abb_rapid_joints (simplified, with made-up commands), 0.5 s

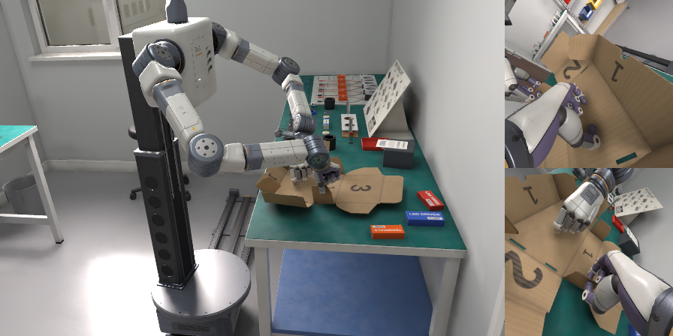R joints 43 31 -55 76 80 -61 -66, 573 -115 54, 14 0 -99, 2 100 0, 0, tips 17 38 106, 19 52 108, 7 44 68, -10 40 61, -21 40 55. L joints 57 32 -96 89 81 -32 -43, 458 21 0, 11 -2 -99, 3 100 -2, 29, tips 16 -16 107, 16 -78 108, 6 -44 74, -10 -40 66, -21 -39 60. Torso joints 791. Base. Camera 769 -1355 764, -30 84 -44, 95 31 -6
T_ROB_R: MoveAbsJ [43.4,30.5,-54.7,75.5,80.3,-61.0,-66.1], v10, fine, tool0;
T_ROB_R: g_MoveTo 0.0;
T_ROB_R: Set_thumb [16.8,37.7,105.8];
T_ROB_R: Set_index [19.3,51.5,108.3];
T_ROB_R: Set_middle [6.5,43.7,68.5];
T_ROB_R: Set_ring [-10.0,40.1,61.0];
T_ROB_R: Set_little [-21.0,39.8,54.8];
T_ROB_L: MoveAbsJ [56.6,31.6,-96.2,89.5,81.0,-32.5,-42.9], v10, fine, tool0;
T_ROB_L: g_MoveTo 29.5;
T_ROB_L: Set_thumb [16.1,-16.1,106.8];
T_ROB_L: Set_index [15.9,-77.6,107.7];
T_ROB_L: Set_middle [6.0,-43.6,74.1];
T_ROB_L: Set_ring [-9.8,-40.4,66.1];
T_ROB_L: Set_little [-21.5,-39.2,60.0];
Set_torso [790.9];
Set_base [0.0,0.0,0.0];

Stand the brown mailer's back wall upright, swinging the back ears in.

T_ROB_R: MoveAbsJ [34.7,39.8,-55.9,95.9,64.7,-45.5,-58.8], v200, fine, tool0;
T_ROB_R: g_MoveTo 0.5;
T_ROB_R: Set_thumb [20.3,57.5,92.1];
T_ROB_R: Set_index [23.6,32.0,91.5];
T_ROB_R: Set_middle [6.5,43.7,65.0];
T_ROB_R: Set_ring [-10.0,41.1,57.5];
T_ROB_R: Set_little [-21.3,40.4,52.0];
T_ROB_L: MoveAbsJ [56.3,31.1,-96.6,88.5,80.5,-32.6,-42.6], v20, fine, tool0;
T_ROB_L: g_MoveTo 31.1;
T_ROB_L: Set_thumb [16.6,-16.5,106.9];
T_ROB_L: Set_index [14.9,-81.9,111.3];
T_ROB_L: Set_middle [6.0,-42.8,74.0];
T_ROB_L: Set_ring [-9.9,-40.6,66.1];
T_ROB_L: Set_little [-21.3,-39.2,60.1];
Set_torso [790.0];
Set_base [0.1,-0.1,0.0];
